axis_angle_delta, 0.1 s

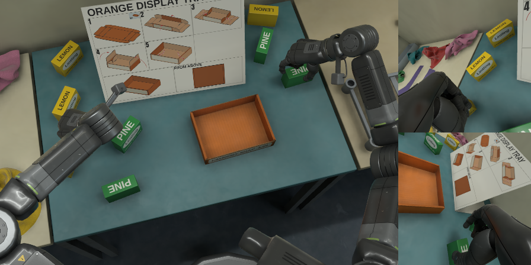R 631 -281 889, 0 2 -100, 51 86 1, 32, tips 15 15 125, 15 79 126, 6 44 74, -10 40 66, -21 39 59. L 570 307 888, 0 0 -100, -60 -80 0, 0, tips 21 -44 81, 18 -47 124, 6 -43 74, -10 -40 66, -22 -39 60. Base. Camera 104 102 1939, 36 -8 -93, -20 -98 1

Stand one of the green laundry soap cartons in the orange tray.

right position: 0.0 0.0 -0.1; rotation: 0.25 0.94 0.23 0.1; gripper: 3.2; thumb: 0.0 0.0 0.0; index: 0.0 0.0 0.0; middle: 0.0 0.0 0.0; ring: 0.0 0.0 0.0; little: 0.0 0.0 0.0
left position: 0.4 2.4 -0.1; rotation: 0.00 0.01 1.00 5.5; gripper: 0.0; thumb: 0.1 -0.1 0.1; index: 0.0 -0.1 0.0; middle: 0.0 0.0 0.0; ring: 0.0 0.1 0.0; little: 0.0 0.0 0.0
base: 0.0 0.0 0.0
